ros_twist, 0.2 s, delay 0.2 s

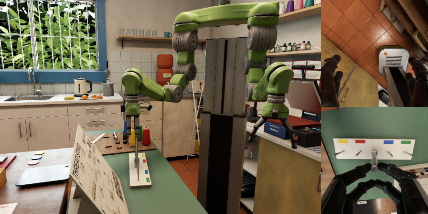R 484 -282 180, 1 0 -100, 77 64 1, 9, tips 18 -12 147, 18 13 147, -18 6 144, -18 -6 144. L 358 288 207, 0 0 -100, 0 -100 0, 126, tips 18 74 147, 18 -74 147, -18 -74 147, -18 74 147. Base. Camera 1263 288 484, -86 -47 -18, -48 88 1

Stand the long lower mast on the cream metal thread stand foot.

right_twist: {linear: {x: -0.033, y: -0.001, z: 0.003}, angular: {x: 0.00, y: 0.00, z: -2.05}}
right_gripper: {position: 0.000}
right_thumb: {thumb_x: 0.000, thumb_y: 0.000, thumb_z: 0.000}
right_index: {index_x: 0.000, index_y: 0.005, index_z: -0.001}
right_middle: {middle_x: 0.000, middle_y: 0.000, middle_z: 0.000}
right_ring: {ring_x: 0.000, ring_y: 0.000, ring_z: 0.000}
left_twist: {linear: {x: 0.000, y: 0.000, z: 0.000}, angular: {x: 0.00, y: 0.00, z: 0.00}}
left_gripper: {position: 0.126}
left_thumb: {thumb_x: 0.000, thumb_y: 0.000, thumb_z: 0.000}
left_index: {index_x: 0.000, index_y: 0.000, index_z: 0.000}
left_middle: {middle_x: 0.000, middle_y: 0.000, middle_z: 0.000}
left_ring: {ring_x: 0.000, ring_y: 0.000, ring_z: 0.000}
cmd_vel: {linear: {x: 0.000, y: 0.000}, angular: {z: 0.00}}
